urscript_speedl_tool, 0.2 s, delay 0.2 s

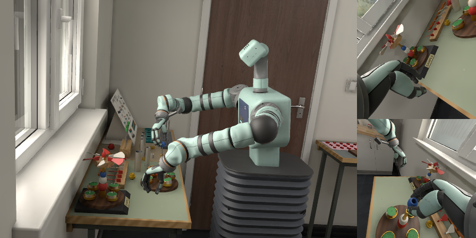R -28 494 1575, 32 91 -27, -65 1 -76, 18, tips 12 24 104, 21 54 105, 5 54 105. L -42 576 1257, 0 100 0, 93 0 -37, 19, tips 13 -24 105, 20 -55 105, 5 -55 105. Base. Camera 689, 2 23 97, 100 -9 0

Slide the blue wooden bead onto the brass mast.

speedl(in_tool([-0.003, -0.001, 0.004, 0.00, 0.00, 0.00]), a=5) # right
rq_move(244) # right
set_thumb([0.007, -0.001, 0.003]) # right
set_index([-0.003, -0.005, 0.000]) # right
set_middle([-0.001, -0.010, -0.003]) # right
speedl(in_tool([0.000, 0.000, 0.000, 0.00, 0.00, 0.00]), a=5) # left
rq_move(195) # left
set_thumb([0.000, 0.000, 0.000]) # left
set_index([0.000, 0.000, 0.000]) # left
set_middle([0.000, 0.000, 0.000]) # left
set_base([0.000, 0.000, 0.00])
